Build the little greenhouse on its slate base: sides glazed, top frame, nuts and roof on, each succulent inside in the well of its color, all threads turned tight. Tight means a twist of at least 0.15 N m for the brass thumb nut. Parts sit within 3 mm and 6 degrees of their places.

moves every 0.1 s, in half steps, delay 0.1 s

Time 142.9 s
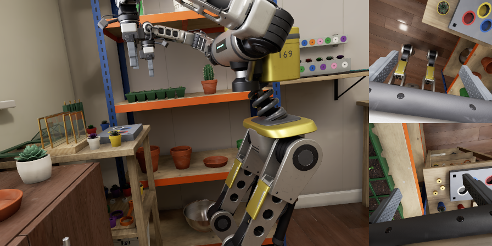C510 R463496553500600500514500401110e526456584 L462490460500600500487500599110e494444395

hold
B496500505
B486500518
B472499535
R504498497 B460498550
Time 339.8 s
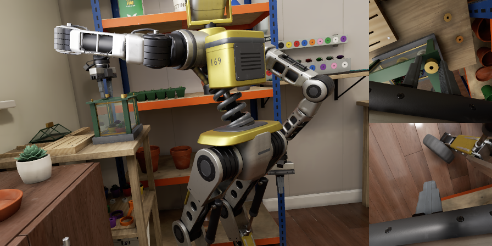C510 R593635497496599486400497506000e619524466 L413515527500600500546500589031e412464455

L500500500500392500500e504486497
L500500500500392500500
L500500500500392500500
L500500500500392500500
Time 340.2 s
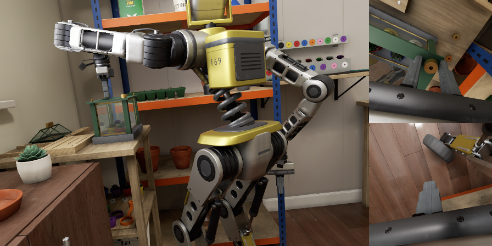C510 R593635497496599486400497506000e619524466 L413515527500600500467500594031e413461455

L500500500500392500500
L500500500500392500500
L500500500500390500500e504486501
L500500500500390500500
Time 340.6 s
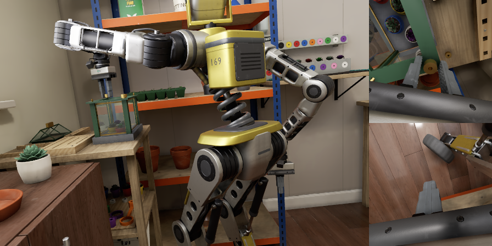C510 R593635497496599486400497506000e619524466 L413515527500600500409500541031e413460455

L500498500500392502500
L500500500500392500500
L500500500500392500500e505486503
L500500500500392500500
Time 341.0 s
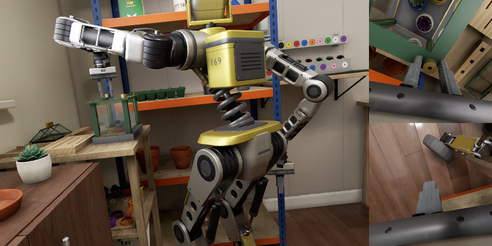C510 R593635497496599486400497506000e619524466 L413515527500600500408500461031e414458455

L500500500500392500500
L500500500500392500500
L500500500500390500500e507484503
L500500500500390500500
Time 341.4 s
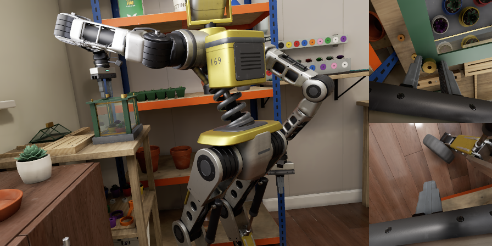C510 R593635497496599486400497506000e619524466 L413515527500600500465500406031e415455455

L500498500500392500500
L500500500500392500500
L500500500500392500500
L500500500500392500500e509482504
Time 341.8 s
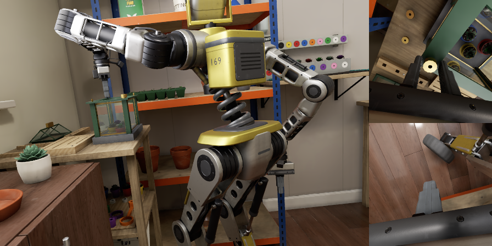C510 R593635497496599486400497506000e619524466 L413515527500600500544500410031e416452456

L500500500500392500500
L500498500500398500500
L500500500500436500500
hold
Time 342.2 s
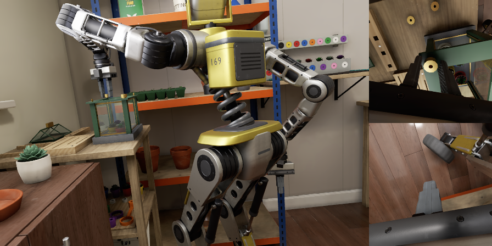C510 R593635497496599486400497506000e619524466 L413515527500600500594500465031e418449456

hold
L500500500500500498500
hold
L500500500500500500500
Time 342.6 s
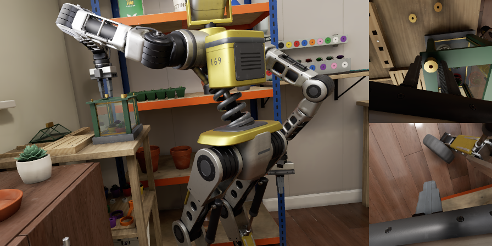C510 R593635497496599486400497506000e619524466 L413515527500600500595500469031e418449456

L500500500500508500485
L500500500500546500500
L500500500500586500500
L500500500500604500500
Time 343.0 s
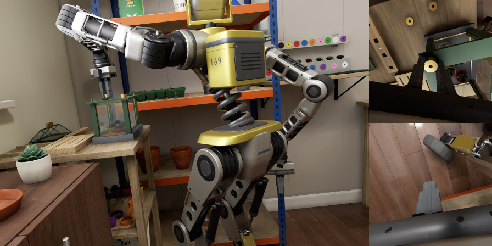C510 R593635497496599486400497506000e619524466 L413515527501600500585499447021e417449456

L500500500500608500500e496510499
L500500500500608500493
L500502500500608500504
L500502500500610500500
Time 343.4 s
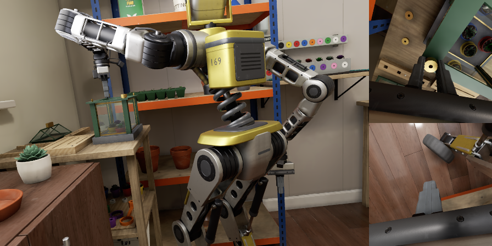C510 R593635497496599486400497506000e619524466 L413515528500600500521500402021e416452456

L502502498500610500500
L502502498500608500500
L500502498500608500500e496508503
L500502500498608500500
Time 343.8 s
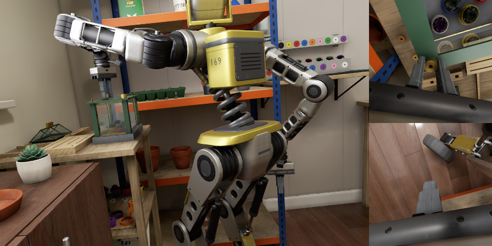C510 R593635497496599486400497506000e619524466 L413515528500600500443500418021e415456455

L500502500498608500500
L500502498498610500500
L500502498500610500500
L500502498500608500500e498506500
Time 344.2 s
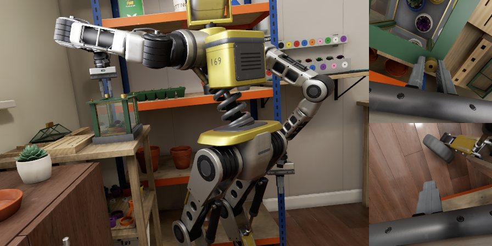C510 R593635497496599486400497506000e619524466 L413515528500600500401500486021e414458455

L498502498498608500500
L498502500498608500500
L498502500500608500500
L500502500500608500500
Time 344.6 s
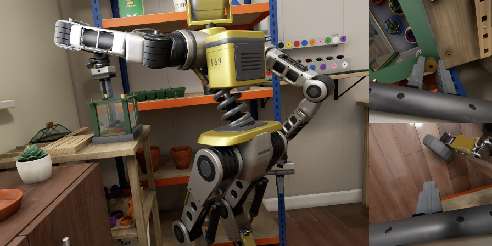C510 R593635497496599486400497506000e619524465 L413515528500600500421500562021e413460455

L500502500500610500500e498504500
L500502500500610500500
L500502500500608500500
L500502500498608500500
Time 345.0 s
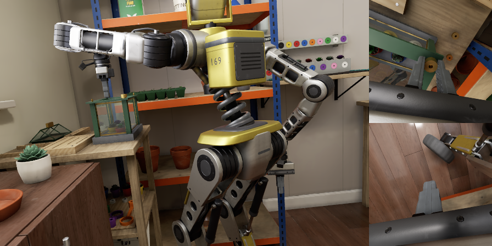C510 R593635497496599486400497506000e619524466 L413515527500600501491499600021e413462455

L500502500498608500500
L498502500500610498500e500502500
L498502500500610498500
L500502500498608500500
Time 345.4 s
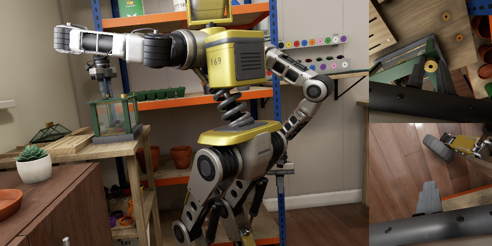C510 R593635497496599486400497506000e619524466 L413515527501600501567499574021e412463455

L500502500498600500500
L500502500500564500500
L500502500500524500500
hold
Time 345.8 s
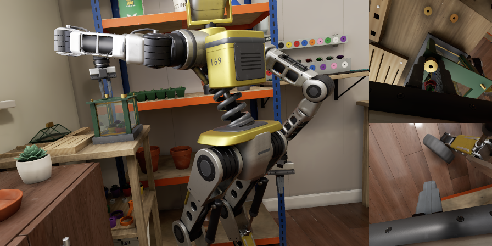C510 R593635497496599486400497506000e619524466 L413515527501600500597499525021e412465455

hold
L500502500500454500510
L500502500500408500500
L500500500500392500500e502490500
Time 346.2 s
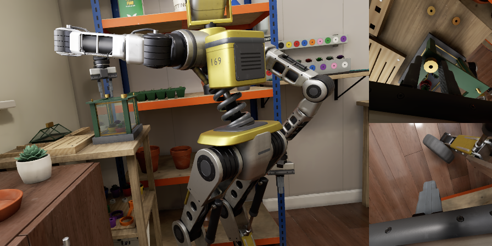C510 R593635497496599486400497506000e619524466 L413515527500600500593500537031e412465455

L500498502500392500500
L500498502500392500500
L500500500500392500500
L500500500500392500500e504486497
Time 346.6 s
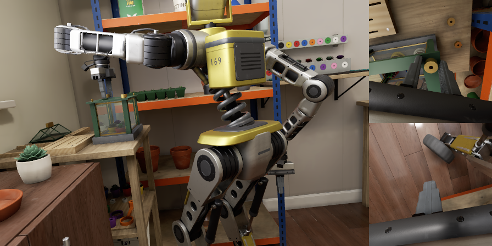C510 R593635497496599486400497506000e619524466 L413515528500600500537500593031e412463455

L500500500500390500500
L500498500500390500500
L500500500500392500500
L500500500500392500500
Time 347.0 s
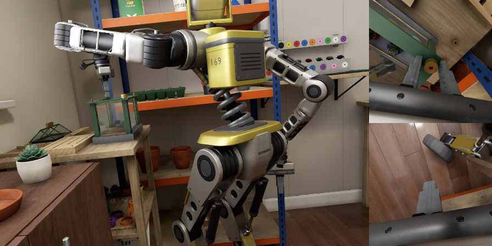C510 R593635497496599486400497506000e619524466 L413515527500600500448500586031e413461455

L500500500500392500500e504486499
L500500500500392500500
L500500500500392500500
L500500500498390500500
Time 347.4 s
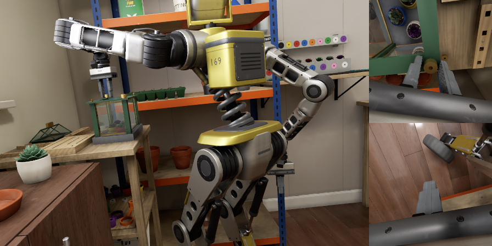C510 R593635497496599486400497506000e619524466 L413515527500600500402500521031e413459455

L500500500500390500500
L500500500500392502500e504488499
L500500498500392500500
L500500500500392500500
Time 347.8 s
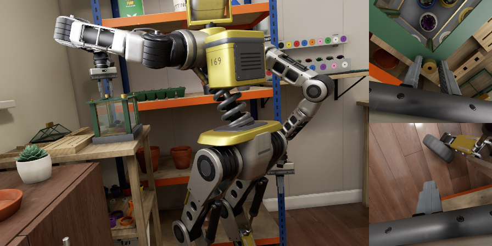C510 R593635497496599486400497506000e619524466 L413515527500600500418500443031e414457455

L500500500500392500500e507484503
L500498502500392500500
L500498500500392500500
L500500500500390500500
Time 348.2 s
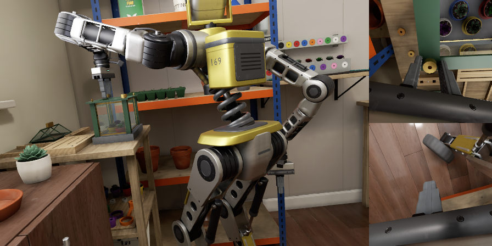C510 R593635497496599486400497506000e619524466 L413515528500600500485500401031e415454456

L500502500500390500500
L500500500500392500500e509482502
L500500500500392500500
L502498500500392500500
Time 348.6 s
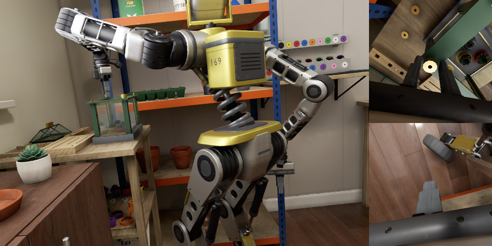C510 R593635497496599486400497506000e619524465 L413515527500600500562500421031e416452456

L500500500500400500500
L500500500500436500500
hold
hold
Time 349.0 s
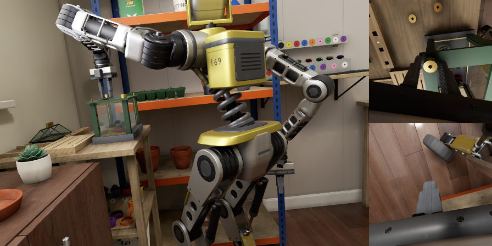C510 R593635497496599486400497506000e619524465 L413515527500600500595500469031e418449456

hold
L500500500500546500485
L500500500500590500500
L500502500500606500500
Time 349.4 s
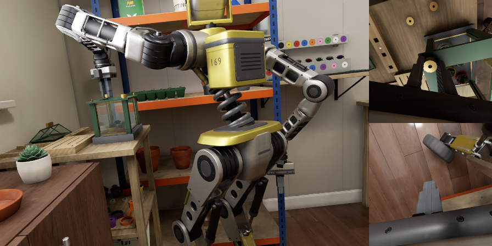C510 R593635497496599486400497506000e619524465 L413515527500600500590500456023e417450456

L500502500500608500500e494510501
L500502500500610500500
L500502500500610500493
L500502500498608500504
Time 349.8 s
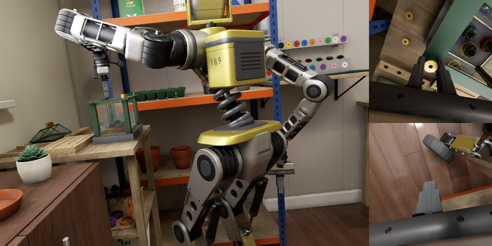C510 R593635497496599486400497506000e619524466 L413515528500600500521500402021e416452456

L500502498498608500500
L500502498500610500500
L500502498500610498500e498508498
L500502498498608500500
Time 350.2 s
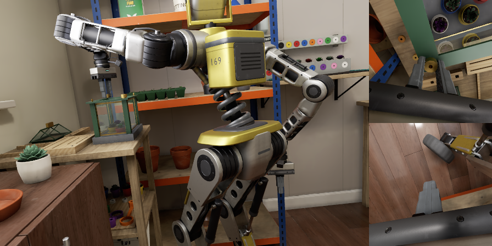C510 R593635497496599486400497506000e619524466 L413515528500600500443500418021e414456455

L500502500498608500500
L500502500500608500500
L500502498500608500500
L500502498500610500500
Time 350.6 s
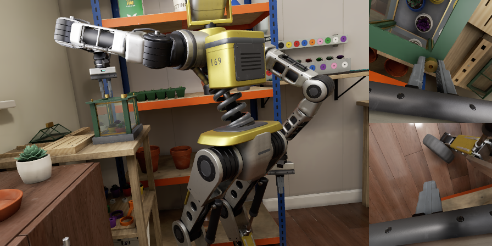C510 R593635497496599486400497506000e619524465 L413515528500600500403500475021e414458455

L500502500500610500500e498506500
L498502500498608500500
L498502500498608500500
L498502500500608500500
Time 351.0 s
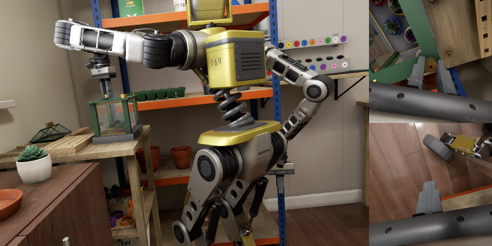C510 R593635497496599486400497506000e619524465 L413515527499600500422500562021e413460455

L500502500500610498500
L500502500500610498500e498506500
L500502500500608500500
L500502500500608500500
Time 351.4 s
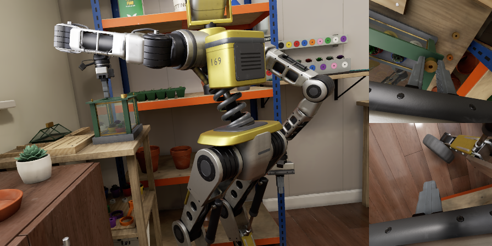C510 R593635497496599486400497506000e619524466 L413515527500600500492500600021e412462455

L498502500500610500500
L498502500500610500500e500502500
L498502500500608500500
L500502500498608500500
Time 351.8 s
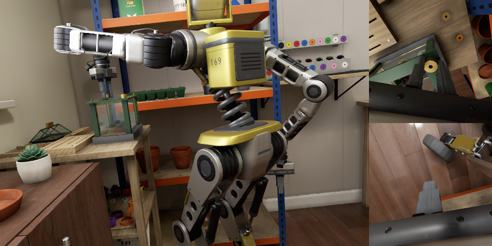C510 R593635497496599486400497506000e619524466 L413515527500600501567499574021e412464455

L500502500498602500500
L500502500500564500500
L500502500500522500500
hold
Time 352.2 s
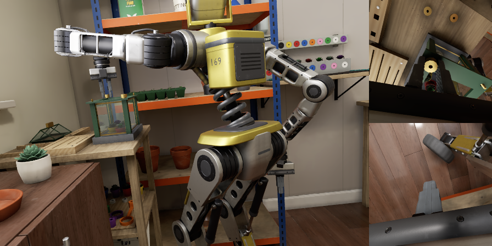C510 R593635497496599486400497506000e619524466 L413515527500600500597500526021e412465455

hold
L500502500500454500510
L500502500500410500500e502492500
L498502500500392500500
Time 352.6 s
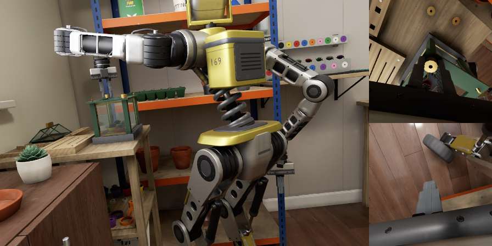C510 R593635497496599486400497506000e619524466 L413515527500600500589500546030e412465455

L500500502500390500500
L500500500500392500500
L500498500500392500500e502490500
L500498500500392500500
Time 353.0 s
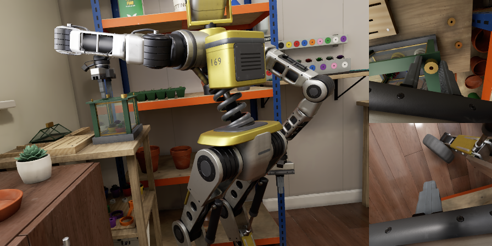C510 R593635497496599486400497506000e619524465 L413515527500600500528500596031e412464455

L500500500500392500500
L500500500502392500500e502490498
L500500500500390500500
L500500500500390500500
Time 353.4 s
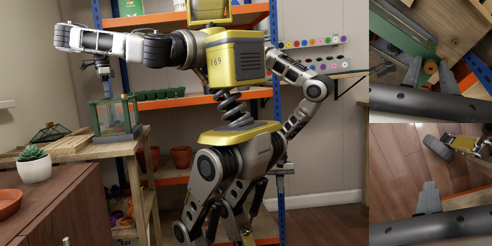C510 R593635497496599486400497506000e619524466 L413515527500600500449500586031e413462455

L500500500500392502500
L500500500500392502500e504486499
L500500500500392500500
L500498500500392500500
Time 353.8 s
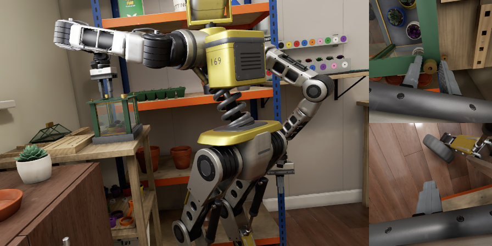C510 R593635497496599486400497506000e619524466 L413515527499600500402499522031e413460455

L500500500500392500500
L500500500500390500500e506484501
L500500500500390500500
L500498500500392500500
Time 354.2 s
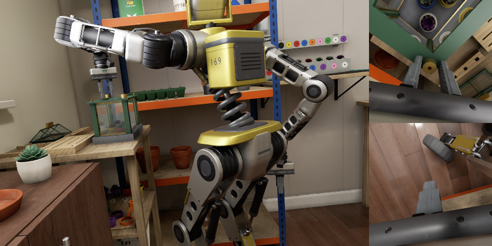C510 R593635497496599486400497506000e619524466 L413515527500600500417500444031e414457455

L500500500500392500500
L500500500500392500500
L500500500500392500500
L500500500500392500500e507482503
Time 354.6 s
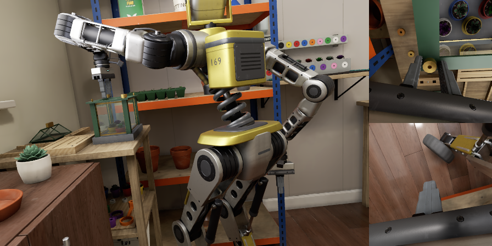C510 R593635497496599486400497506000e619524466 L413515527500600500484500401031e415455456

L500500500500392500500
L500500500500392500500
L500500500500392500500
L500500500500390500500
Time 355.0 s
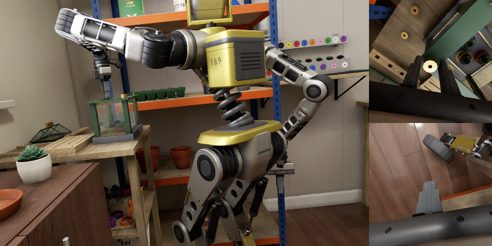C510 R593635497496599486400497506000e619524466 L413515527500600500561500420031e416452456

L502500500498398500500e511482504
L500500500500436500500
L500498500500478500500
L500500500
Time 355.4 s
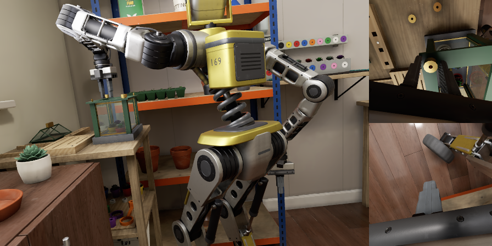C510 R593635497496599486400497506000e619524465 L413515527500600500595500468031e418449456

hold
hold
hold
L500500500500546500485
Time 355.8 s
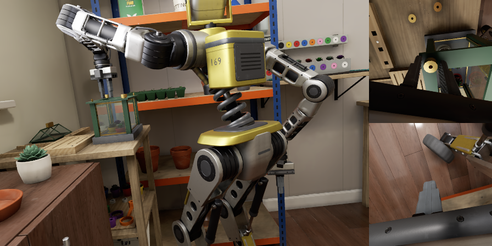C510 R593635497496599486400497506000e619524465 L413515527500600500595500468031e418449457

L500500500500590500500
L500500498500606500500
L500500498500608500500
L500500500500608500500
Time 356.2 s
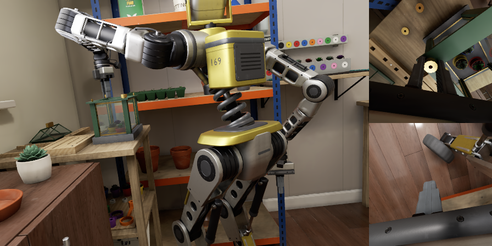C510 R593635497496599486400497506000e619524465 L413515527500600500557500418021e416452456

L500500500500608500493e496508501
L500500500500610500500
L500500500500610500504
L500500500500608500500
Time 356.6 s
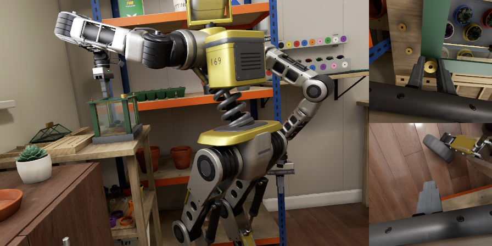C510 R593635497496599486400497506000e619524466 L413515528500600500489500401021e415454456

L500500498500608500500
L500502498500608500500e497506496
L500502500500608500500
L500502500498608500500
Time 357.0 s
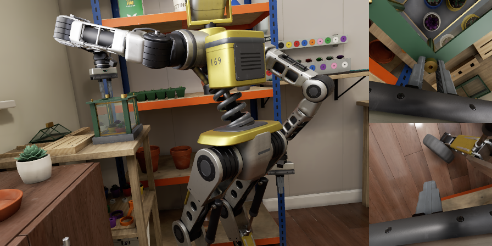C510 R593635497496599486400497506000e619524466 L413515527500600500415500448021e414457455

L500502500498610500500
L498502498500610500500
L498502500500608498500
L500502500500608500500e498506500
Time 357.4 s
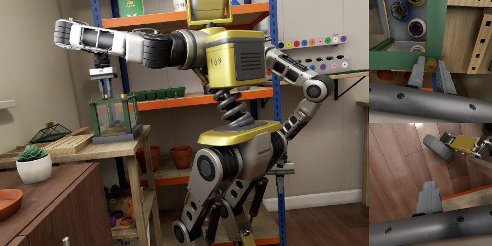C510 R593635497496599486400497506000e619524466 L413515527500600500404500527021e413460455

L500502500500608500500
L500502500500608500500
L500502500500608500500
L500502500500610500500
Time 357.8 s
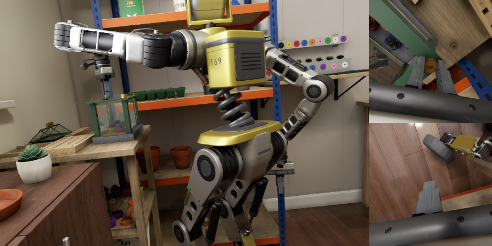C510 R593635497496599486400497506000e619524466 L413515527500600500453499588021e413461455

L500502500500610500500e498506502
L498502500498608500500
L498502500498608500500
L498502500500608500500
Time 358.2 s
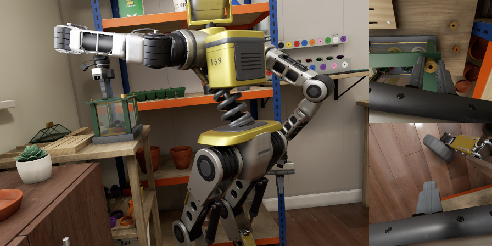C510 R593635497496599486400497506000e619524466 L413515527500600500532500595021e412463455

L500502500500608500500e500502498
L500502500498610500500
L500502500498602500500
L500502500500564500500
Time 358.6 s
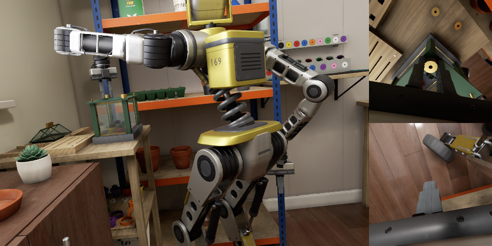C510 R593635497496599486400497506000e619524465 L413515527500600500591500542021e412464455

hold
hold
hold
L500502500500454500510
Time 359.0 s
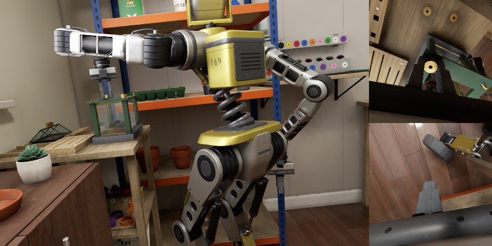C510 R593635497496599486400497506000e619524465 L413515527500600500597500525021e412465455

L500502500500410500500
L500500500500394500500e502490500
L498500502500392500500
L498500502500390500500
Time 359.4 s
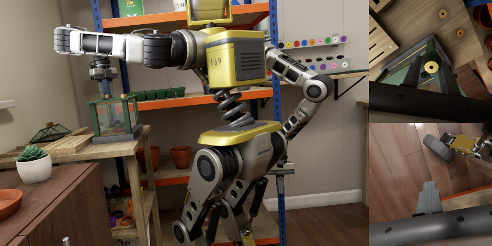C510 R593635497496599486400497506000e619524466 L413516527500600500564500577031e412464455

L500500500500390500500
L500500500500392500500e504486497
L500500500500392500500
L500500500500392500500
